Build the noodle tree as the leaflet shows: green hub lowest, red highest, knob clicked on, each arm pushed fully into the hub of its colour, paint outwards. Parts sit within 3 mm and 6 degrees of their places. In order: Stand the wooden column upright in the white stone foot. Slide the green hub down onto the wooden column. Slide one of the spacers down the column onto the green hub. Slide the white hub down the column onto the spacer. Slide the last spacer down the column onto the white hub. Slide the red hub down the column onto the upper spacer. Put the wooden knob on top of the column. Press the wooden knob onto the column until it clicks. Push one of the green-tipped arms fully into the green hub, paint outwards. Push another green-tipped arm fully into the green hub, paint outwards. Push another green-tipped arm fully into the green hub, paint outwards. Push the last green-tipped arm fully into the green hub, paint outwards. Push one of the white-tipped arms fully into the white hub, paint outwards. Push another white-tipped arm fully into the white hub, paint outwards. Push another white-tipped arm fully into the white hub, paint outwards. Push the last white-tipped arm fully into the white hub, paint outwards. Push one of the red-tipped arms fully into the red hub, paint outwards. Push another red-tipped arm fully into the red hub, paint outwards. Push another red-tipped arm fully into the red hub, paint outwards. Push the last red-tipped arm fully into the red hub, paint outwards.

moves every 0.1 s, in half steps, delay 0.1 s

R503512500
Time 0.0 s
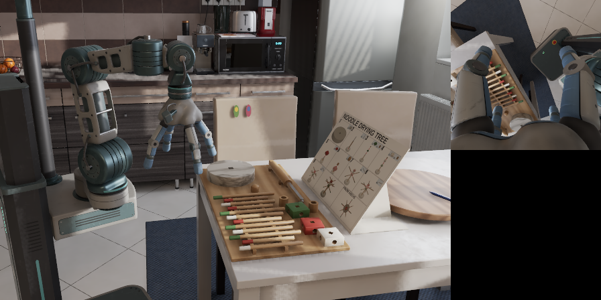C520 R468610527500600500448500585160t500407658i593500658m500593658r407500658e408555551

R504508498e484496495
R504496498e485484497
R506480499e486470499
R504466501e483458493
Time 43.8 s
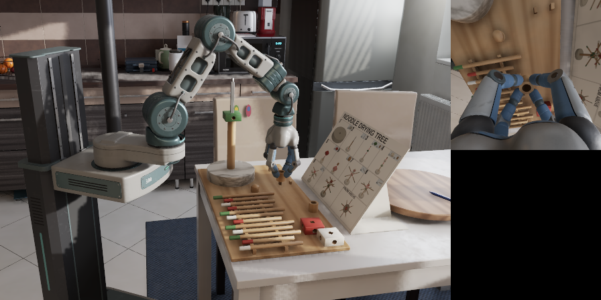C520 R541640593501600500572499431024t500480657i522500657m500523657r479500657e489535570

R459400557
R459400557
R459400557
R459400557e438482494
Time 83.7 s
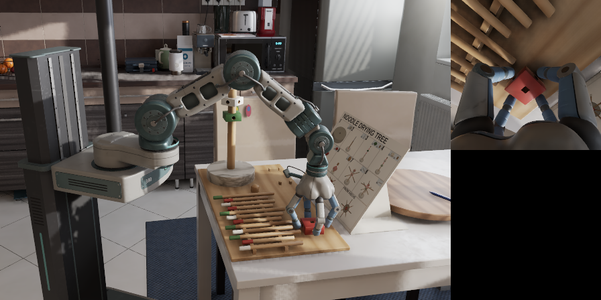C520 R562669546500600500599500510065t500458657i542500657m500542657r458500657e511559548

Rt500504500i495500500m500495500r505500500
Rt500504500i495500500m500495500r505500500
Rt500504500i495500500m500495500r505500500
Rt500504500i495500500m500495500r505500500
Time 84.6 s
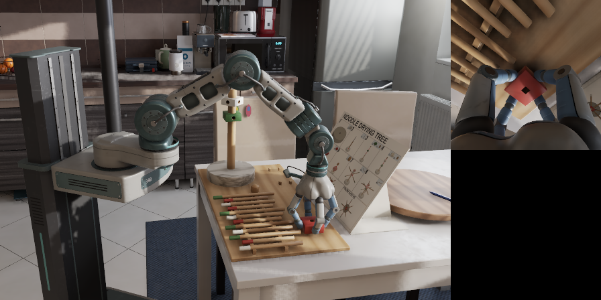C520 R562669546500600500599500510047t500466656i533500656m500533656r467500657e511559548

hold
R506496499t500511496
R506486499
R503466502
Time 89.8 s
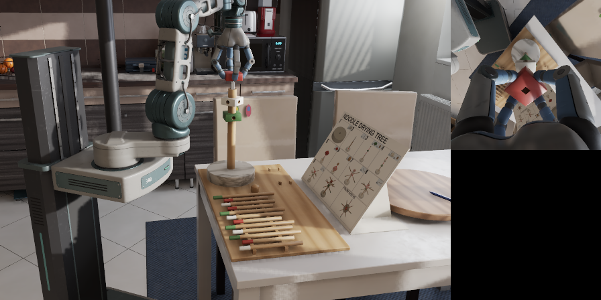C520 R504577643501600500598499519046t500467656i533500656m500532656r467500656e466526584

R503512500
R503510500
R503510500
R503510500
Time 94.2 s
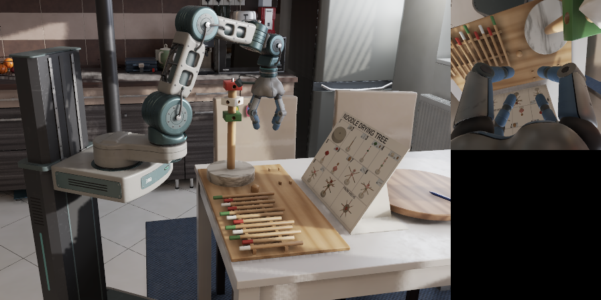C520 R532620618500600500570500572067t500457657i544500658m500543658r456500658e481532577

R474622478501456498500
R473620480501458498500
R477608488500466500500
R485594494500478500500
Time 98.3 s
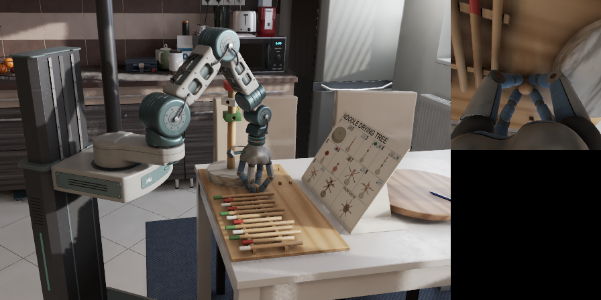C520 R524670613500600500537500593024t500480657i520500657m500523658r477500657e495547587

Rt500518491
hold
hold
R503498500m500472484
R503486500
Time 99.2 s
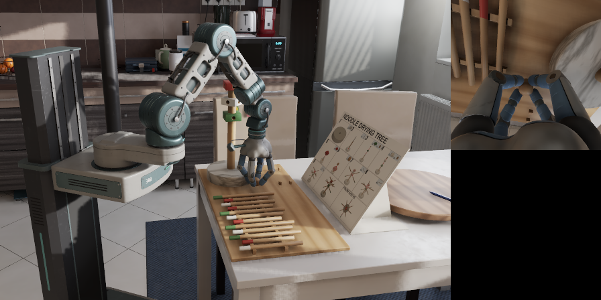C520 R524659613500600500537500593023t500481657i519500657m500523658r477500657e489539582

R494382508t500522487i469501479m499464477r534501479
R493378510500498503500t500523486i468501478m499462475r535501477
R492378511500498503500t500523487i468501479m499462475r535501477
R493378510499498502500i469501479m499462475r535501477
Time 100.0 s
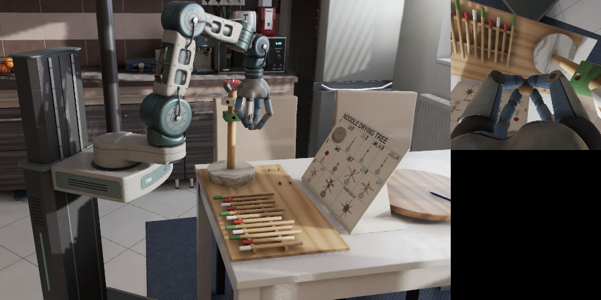C520 R520607617501600501534499594022t500482656i519500656m500523657r477500657e469527570

R487382528i469501479m499463476r535501477e482496504
R484386538499502502500i469502480m499463476r535501477
R476394549i469502480m499463476r535502477
R462406569500502503500i469502480m499463476r535502477
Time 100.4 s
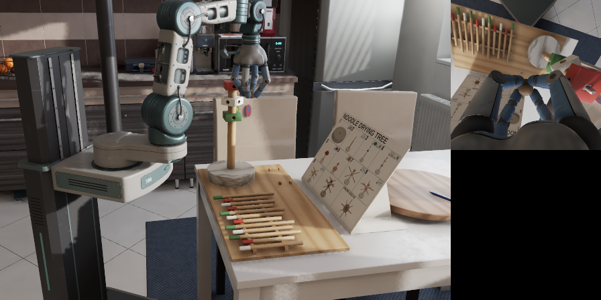C520 R517582623501600500535500594022t500482657i519500656m500523657r477500657e468527574

R453428577500502503500i469502480m499463476r535502477
R455454571i469502479m498463475r535502477
R463484557499502502500i469502479m498463475r536502477
R474512543i469502480m498463475r536502477
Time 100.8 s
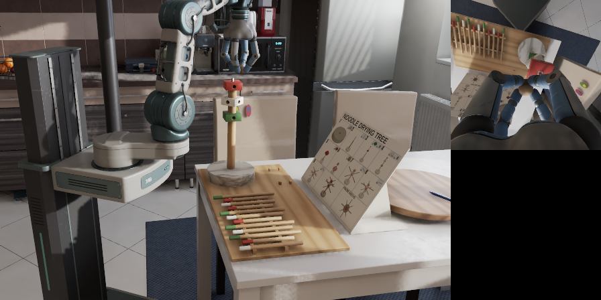C520 R507568638501600500536500593022t500482656i518500656m500523657r477500657e469527583

R487528525i470502481m498462475r536502477
R496532509t499520489i472502482m498462475r536502476
R502524501i472503482m498462475r536503476
R503512500t499519489i472503482m498461474r536503476
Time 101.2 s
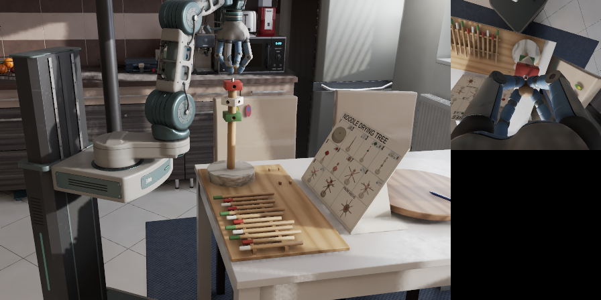C520 R503573643500600499537501593021t500483656i517500655m500524658r476500657e468527584

Rt499519489i472503482m497461474r537503476
Rt499519489i472503482m497461474r537503476
Ri472503482m497461474r537503475
Ri473503482m497461474r537503475
Rt499519490i473503483m497461474r537503476
Rt499519490i473503483m497461474r537503475
Rt499518490i473504483m497461474r537503475
R501506498t499518490i473504483m497461474r537503475
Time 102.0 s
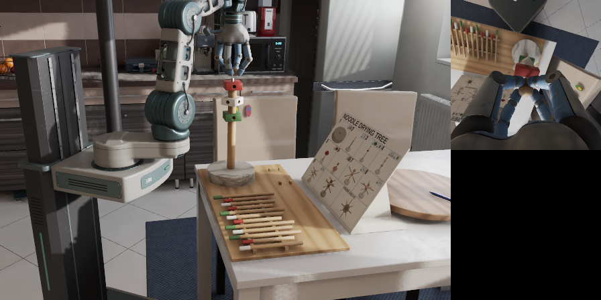C520 R503573643500600500536500593021t500483656i517500655m500524658r476500657e468527584

R501508496t499518490i473504483m497461473r537504475
R499510494i474504484m497461474r537504475
R500512497t499518491i474504484m497461474r537504475
R501514498t499518491i474504484m496461474r537504475
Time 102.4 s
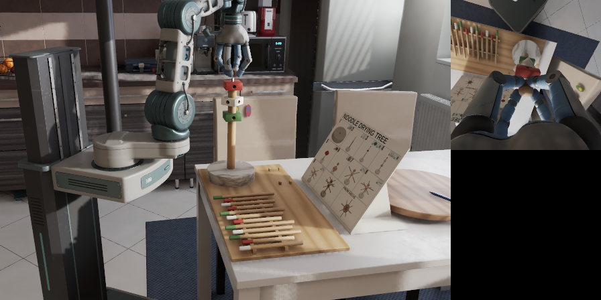C520 R503575642500600500537500593021t500483656i517500655m500524658r476500657e467527583

R503514500t499518491i474504484m496461473r537504475
R503514500t499518490i474504484m496461473r537504474
R503514500t499518490i474504484m496461473r537504474
R504514501t499518490i474504484m496461473r537504474
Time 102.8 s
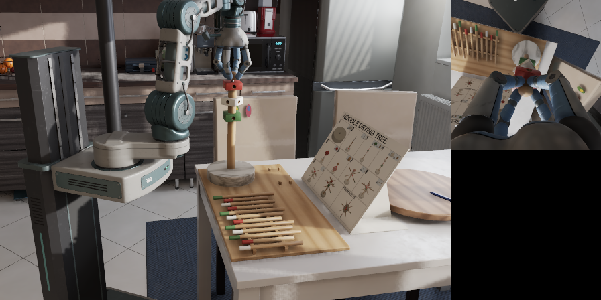C520 R503577642500600499536500593021t500483656i517500655m500524658r476500657e467527582

R504512501t499517491i475504485m496461473r537504475
R503512500t499517491i475505485m496461473r537504475
R503514500t499517491i475505485m496461473r538504474
R504518498t499517491i475505485m496461473r538504474
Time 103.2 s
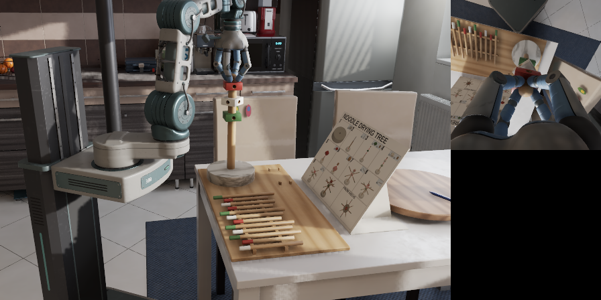C520 R503579642501600500536500593021t500483657i517500656m500524657r476500657e467527582

Rt499517491i475505485m496461473r538504474
Rt500522486i470500479m500463476r535500477
R504518501
hold
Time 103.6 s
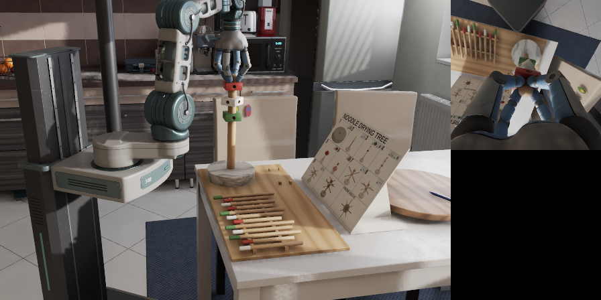C520 R503579642502600500536499593021t500484656i517500655m500524657r476500657e467527581

hold
R504508498
R504498498
R503494500
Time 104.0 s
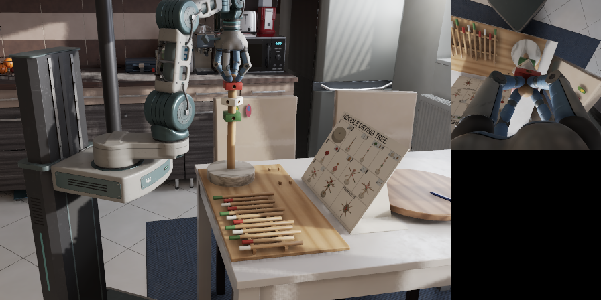C520 R503579642501600500536499593021t500484656i517500655m500524657r476500657e467527581

hold
hold
R506502499
hold
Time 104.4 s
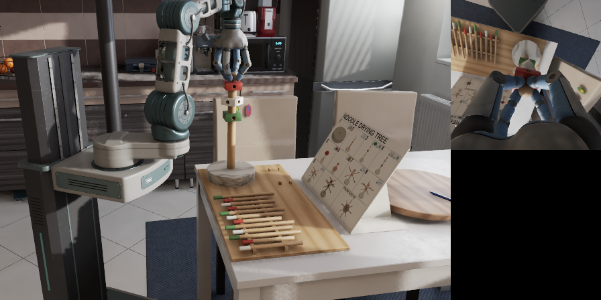C520 R503578642501600500536500593021t500484656i517500655m500524657r476500657e467527582

hold
R503500500
R503498500
hold
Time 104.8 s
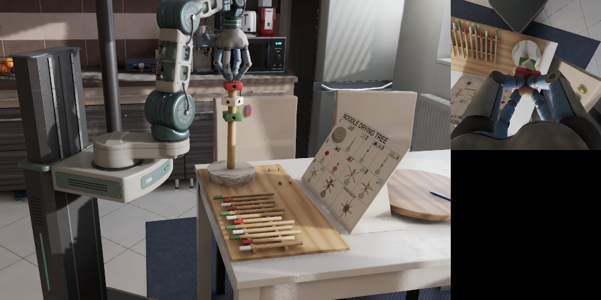C520 R503577642500600499536500593021t500484656i517500655m500524657r476500657e467527582

hold
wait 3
R504496501
R503490500
R503486500
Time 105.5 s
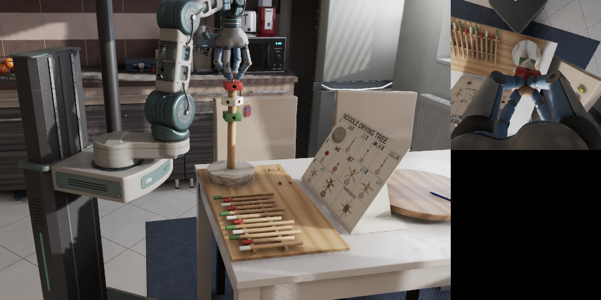C520 R503576642500600500537500593021t500484656i517500655m500524657r476500657e467527582

R503488500
R503494502
hold
R503502500
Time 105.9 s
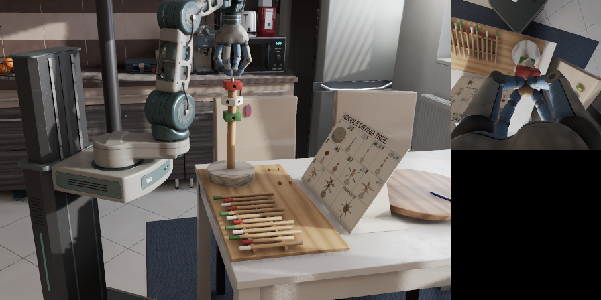C520 R503574642500600500536500593021t500484656i517500655m500524657r476500657e467527583

hold
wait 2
R503504500
R503508500
R503512500
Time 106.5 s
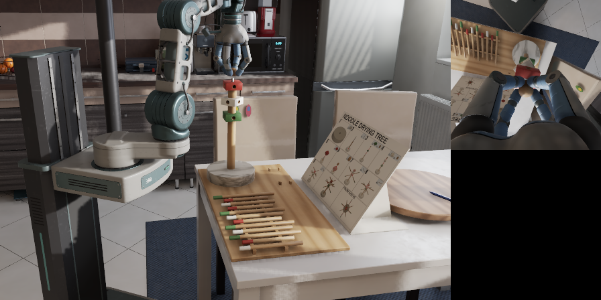C520 R503574642500600500536500593021t500484656i517500655m500524657r476500657e467527583

R503514500
R503512500
R503512500
R503512500
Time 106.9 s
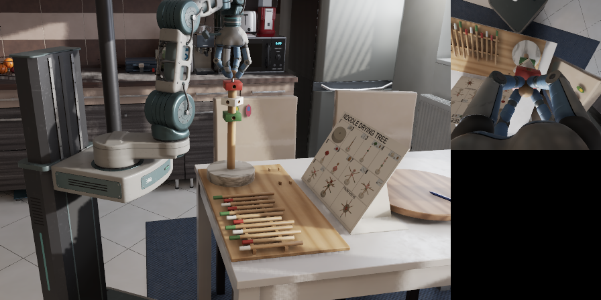C520 R503576642500600500537500593021t500484656i517500655m500524657r476500657e467527582

R503512500
R503512500
R503512500
R504512501
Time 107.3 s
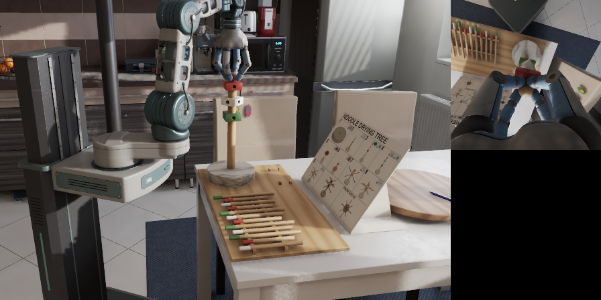C520 R502578642501600499536500593021t500484656i517500655m500524657r476500657e467527582

R504512501
R503514500
R504518498
R506522499
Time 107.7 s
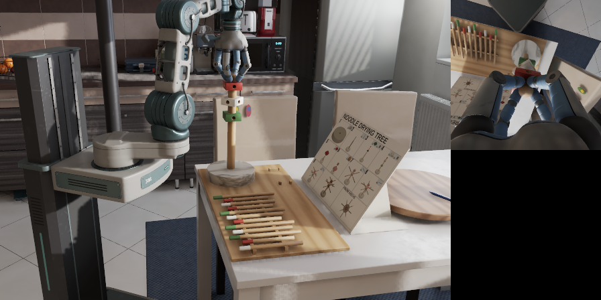C520 R502579642501600500536499593021t500484656i517500655m500524657r476500657e466527581

hold
hold
R504508498
R504494498
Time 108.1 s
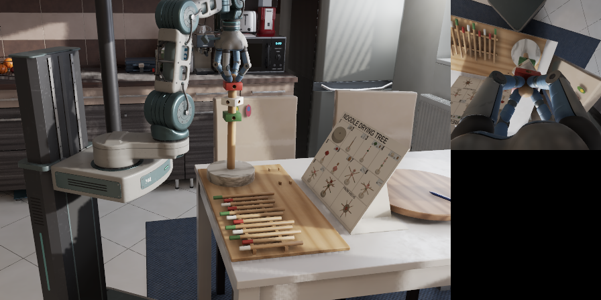C520 R502579642502600501536499593021t500484656i517500655m500524657r476500657e466527581

R503492500
hold
R503500500
hold
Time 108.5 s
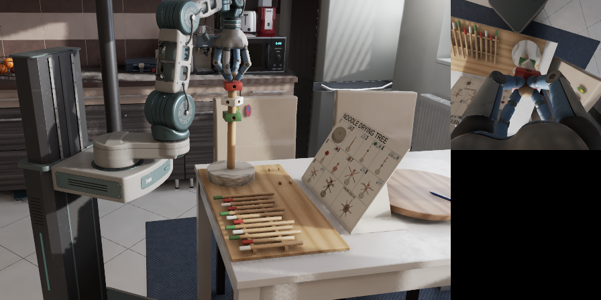C520 R502577642501600500536500593021t500484656i516500655m500524657r476500657e467527582

hold
hold
R503500500
R503498500
hold
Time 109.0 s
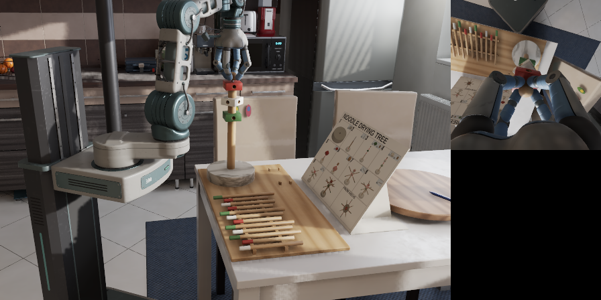C520 R502577642500600499537500593021t500484656i516500655m500524657r476500657e467527582

hold
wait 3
R504496501
R504490501
R503488500
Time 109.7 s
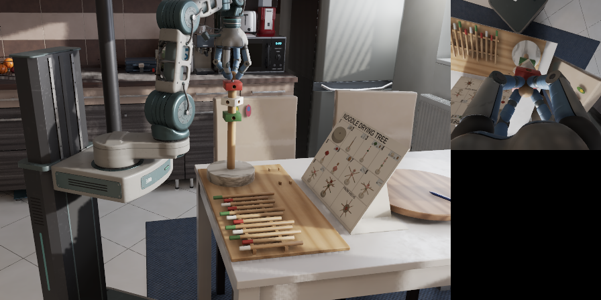C520 R503576642500600500537500593021t500484656i516500655m500524657r476500657e467527582

R503490500
hold
hold
hold
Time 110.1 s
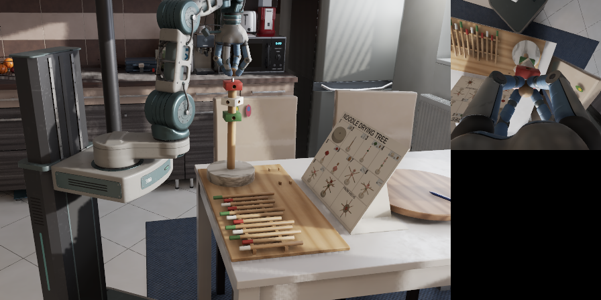C520 R502574642500600500536500593021t500484656i516500655m500524657r476500657e467527583

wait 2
R503504500
R503508500
R503512500
R503514500
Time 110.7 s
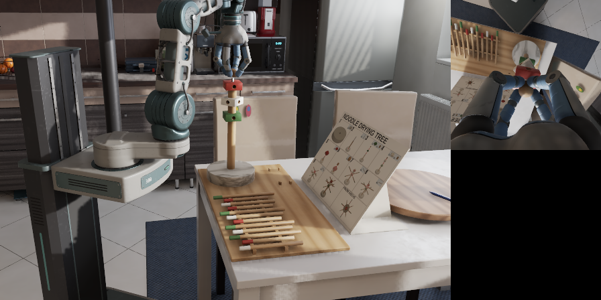C520 R502575642500600500537500593021t500484656i516500655m500524657r476500657e467527582

R503514500
R503514500
R503512500
R503512500
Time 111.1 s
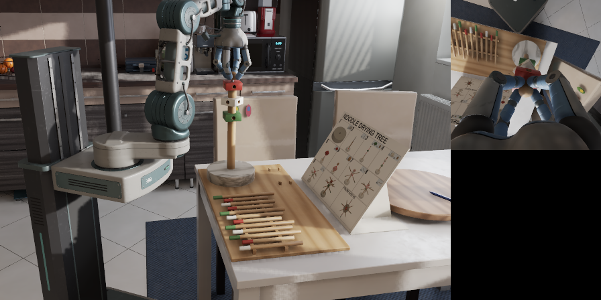C520 R502577642500600499536500593021t500484656i516500655m500524657r476500657e467527582

R503514500
R503514500
R504512501
R506516499
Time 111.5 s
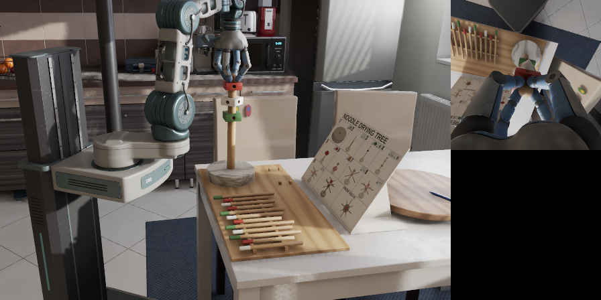C520 R502579642501600500536500593021t500484656i516500655m500524657r476500657e466527581

R504520498
R504524498
R504526498
hold
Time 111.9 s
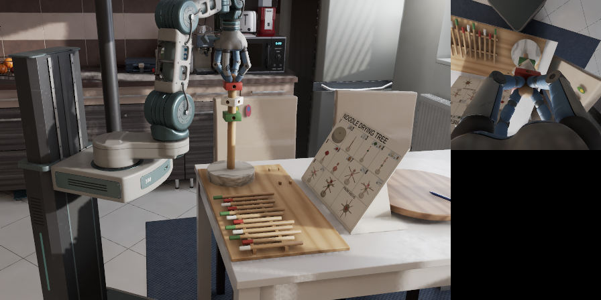C520 R502579642502600501536498593021t500484656i516500655m500524657r476500657e466527581

hold
R506508499
R506492499
R503490500
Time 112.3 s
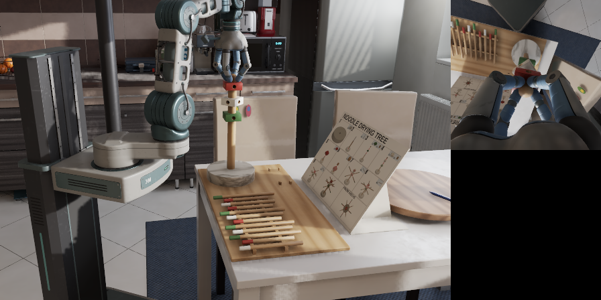C520 R503578642501600500536500593021t500484656i516500655m500524657r476500657e466527581

hold
hold
hold
hold
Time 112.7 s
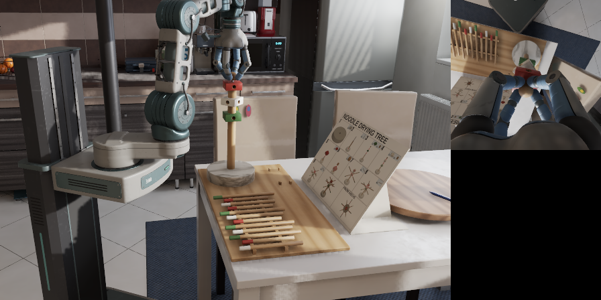C520 R502577642501600500537500593021t500484656i516500655m500524657r476500657e467527582

hold
R504488501
R503476502
R503482502
R503496500
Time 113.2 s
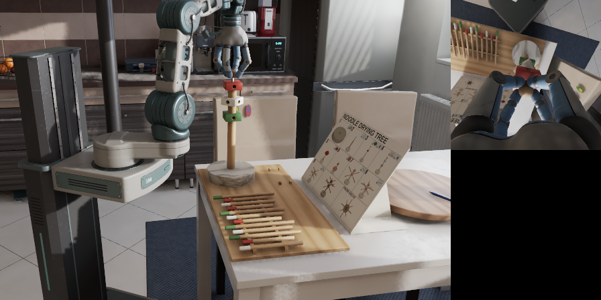C520 R502574642500600500536500593021t500484656i516500655m500524657r476500657e467527583

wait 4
R504504501
hold
R503504500
hold
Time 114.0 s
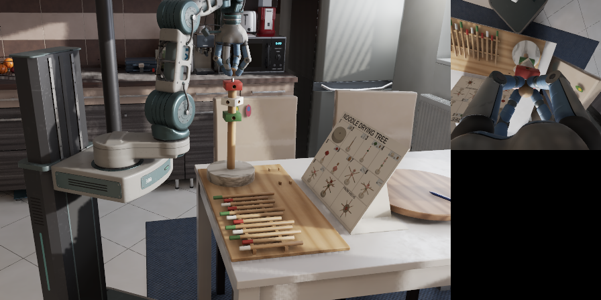C520 R502574642500600500536500593021t500484656i516500655m500524657r476500657e467527583

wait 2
R504504501
R504508498
R504512498
R503514500
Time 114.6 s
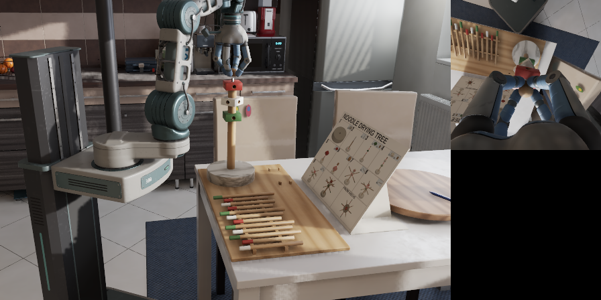C520 R502575642500600500537500593021t500484656i516500655m500524657r476500657e467527582

R503514500
R503512500
R504512501
R504512501
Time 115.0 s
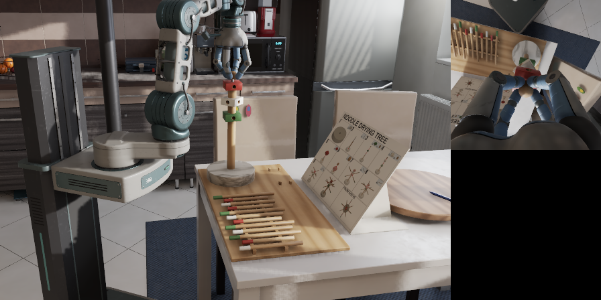C520 R502577642500600500537500593021t500484656i516500655m500524657r476500657e467527582

R503512500
R503512500
R503512500
R504512501
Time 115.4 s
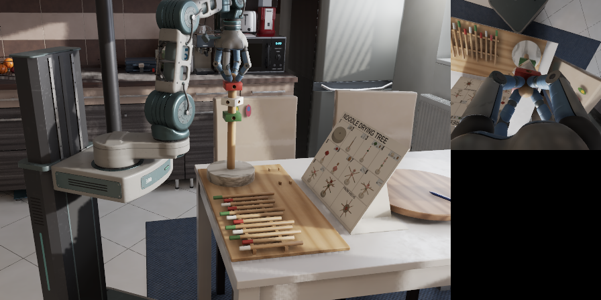C520 R502579642501600500536500593021t500484656i516500655m500524657r476500657e466527582

R504514501
R506516499
R504518498
R504522498e504502495
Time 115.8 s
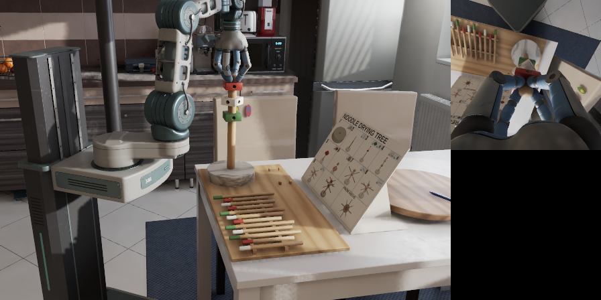C520 R502579642502600500536499593021t500484656i516500655m500524657r476500657e466527581

R504524501e507504498
R506524499e503502500
Re498500503
hold
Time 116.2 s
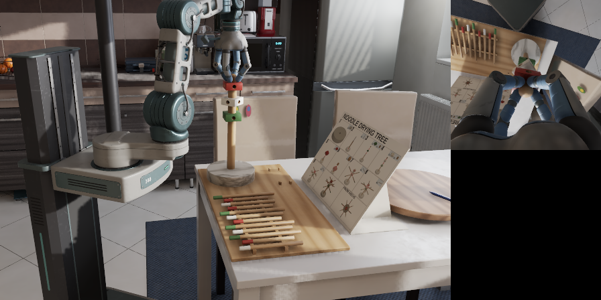C520 R502579642502600501537498593021t500484656i516500655m500524657r476500657e468527580

hold
R504512498
R501498498
R503496500
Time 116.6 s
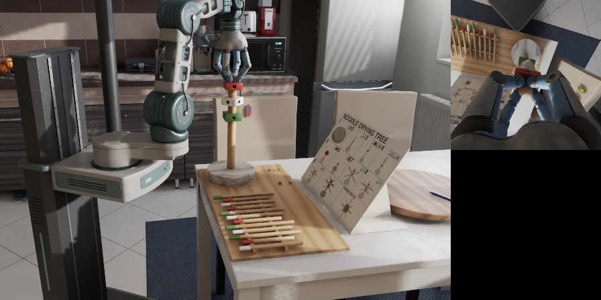C520 R503579642502600500536499593021t500484656i516500655m500524657r476500657e467527580

hold
hold
hold
hold
R503486500
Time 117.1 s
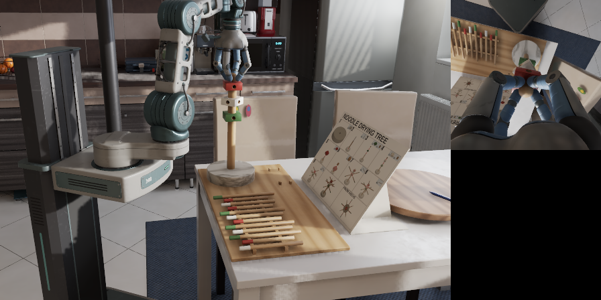C520 R502578642501600500536500593021t500484655i516500655m500524657r476500657e468527581

R503474502
R503480502
hold
hold
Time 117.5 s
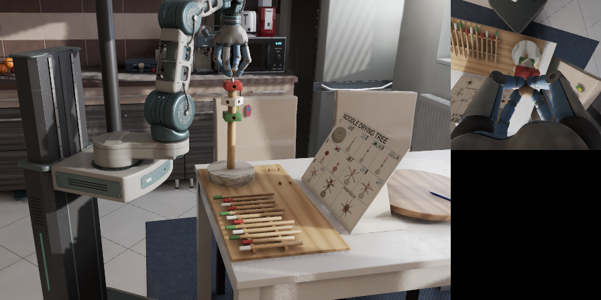C520 R502574642500600500537500593021t500484655i516500655m500524657r476500657e468527582

hold
hold
hold
R503502500
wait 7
R504508498
R504512498
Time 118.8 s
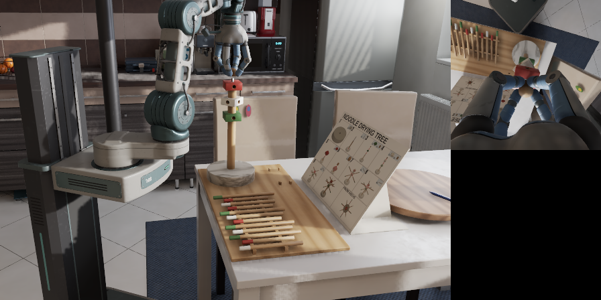C520 R502574642500600500536500593021t500484655i516500655m500524657r476500657e468527582

R504514498
R504514501
R503514500
R503514500
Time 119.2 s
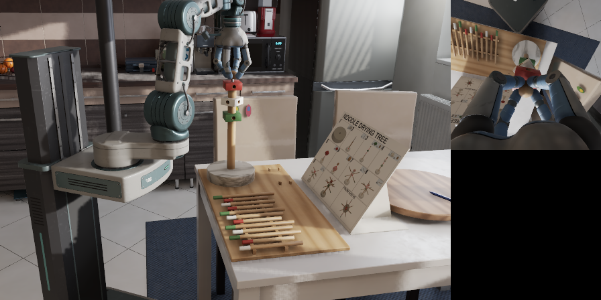C520 R502577642500600499536500593021t500484655i516500655m500524657r476500657e468527581

R503514500
R504510501
R503506500
hold
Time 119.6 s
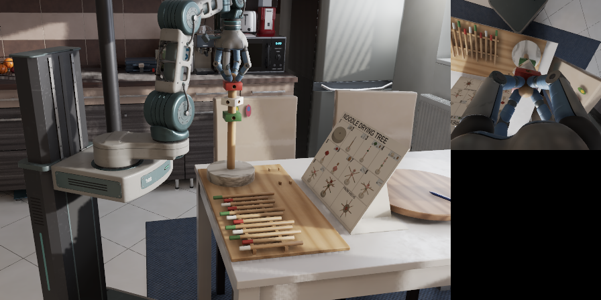C520 R502579642501600499536500593021t500484655i516500655m500524657r476500657e468527581

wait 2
Rt500511494i484500491m500479490r519500491
Rt500499500i499500500m500499500r499500500
Rt500498500i502500500m500502500r498500500
Rt500496500i504500500m500504500r496500500
Rt500492500i507500500m500505499r495500499
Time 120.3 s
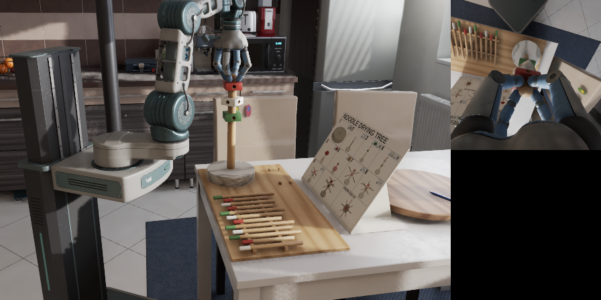C520 R502578642501600499536500593027t500481656i519500656m500527658r473500657e468527581

Rt500491501i509500501m500505499r495500500
Rm500501499r499500500
Rt500497501i504500501m500498500r502500500
R506502502i502500501
